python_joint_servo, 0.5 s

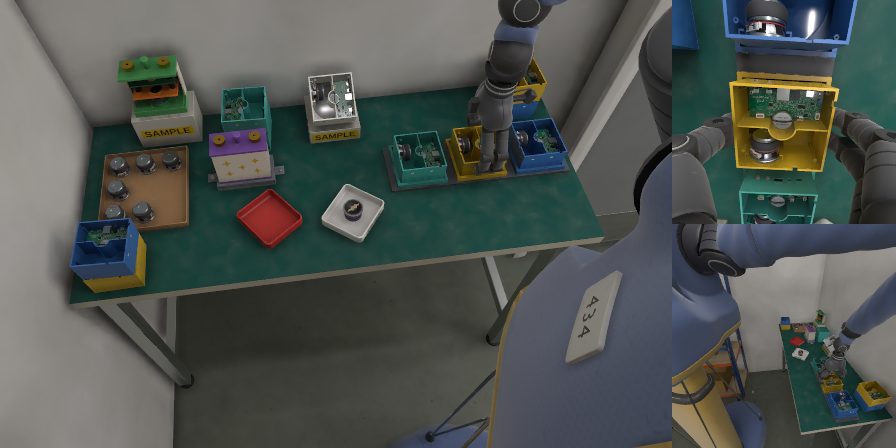R joints 55 106 -112 120 -35 -16 -20, 199 -695 53, 0 0 -100, -39 92 0, 95, tips 0 -61 177, 15 56 178, -15 56 178. Torso joints 892. Base. Camera 286 126 980, 15 -50 -85, -96 -27 -1
arm.servo_j([0.953, 1.856, -1.950, 2.091, -0.609, -0.278, -0.342])
arm.gripper.move(0.095)
arm.move_thumb(0.000, -0.061, 0.177)
arm.move_index(0.015, 0.056, 0.178)
arm.move_middle(-0.015, 0.056, 0.178)
torso.move(0.892)
base.move(0.000, 0.000, 0.000)

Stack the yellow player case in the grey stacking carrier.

arm.servo_j([0.969, 1.876, -1.940, 2.106, -0.636, -0.275, -0.342])
arm.gripper.move(0.111)
arm.move_thumb(0.000, -0.070, 0.177)
arm.move_index(0.015, 0.066, 0.178)
arm.move_middle(-0.015, 0.066, 0.178)
